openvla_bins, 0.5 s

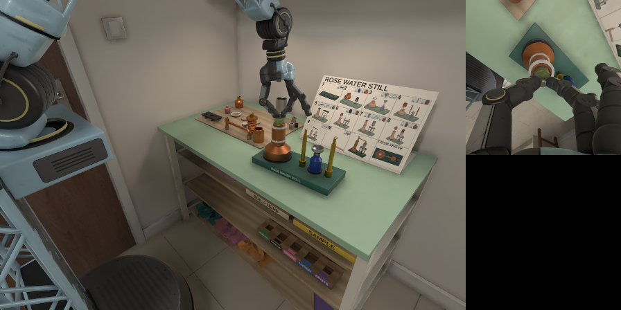R 166 -157 857, 16 86 49, 99 -10 -14, 7, tips 0 -16 175, 30 95 177, 0 14 178, -30 95 176. Base. Camera 1285, -5 -85 -52

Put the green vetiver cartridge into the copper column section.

129 140 136 128 128 128 0 128 128 128 128 128 128 128 128 128 128 128 128 128 128 128
